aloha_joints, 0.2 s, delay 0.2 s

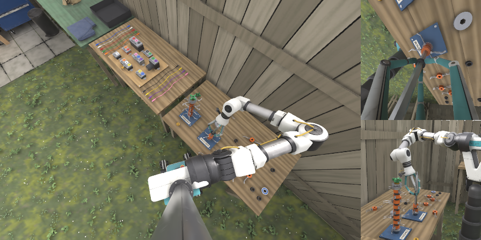R joints 22 98 -46 122 -78 70 -39, 250 -335 179, -21 24 -95, -50 -86 -11, 24, tips 0 -19 198, 14 10 197, -18 9 199. Torso joints 384. Base. Camera 45 -25 1163, 35 -9 -93, -27 -96 -1
[0.391, 1.714, -0.805, 2.132, -1.360, 1.222, -0.682, 0.14, 0.000, -0.019, 0.198, 0.014, 0.010, 0.197, -0.018, 0.009, 0.199, 0.384, 0.000, 0.000, 0.000]

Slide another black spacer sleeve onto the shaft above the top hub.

[0.327, 1.602, -0.863, 2.053, -1.481, 1.151, -0.688, 0.06, 0.000, -0.017, 0.197, 0.013, 0.008, 0.197, -0.013, 0.008, 0.198, 0.384, 0.000, 0.000, 0.000]
